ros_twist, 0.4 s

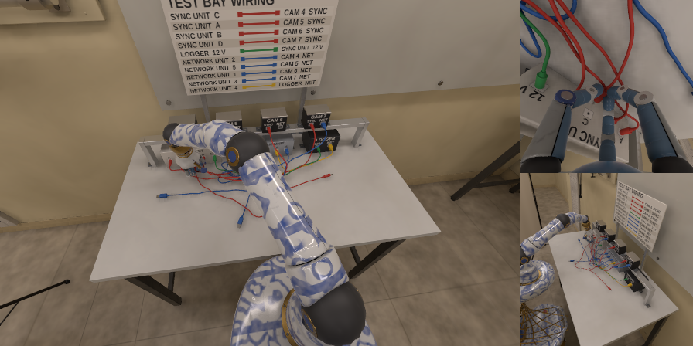R 639 332 845, 26 0 -96, -20 98 -5, 5, tips 0 -14 147, 7 6 144, -5 7 145. Base. Head -8 50. Camera 16 140 1524, 64 -9 -77, -14 -99 0

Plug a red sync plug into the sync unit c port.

twist: {linear: {x: 0.037, y: 0.022, z: 0.018}, angular: {x: -0.01, y: 0.11, z: -0.19}}
gripper: {position: 0.000}
thumb: {thumb_x: 0.000, thumb_y: 0.000, thumb_z: 0.000}
index: {index_x: 0.000, index_y: 0.000, index_z: 0.000}
middle: {middle_x: 0.000, middle_y: 0.000, middle_z: 0.000}
cmd_vel: {linear: {x: 0.000, y: 0.000}, angular: {z: 0.000}}
head: {pan: 0.00, tilt: 0.00}
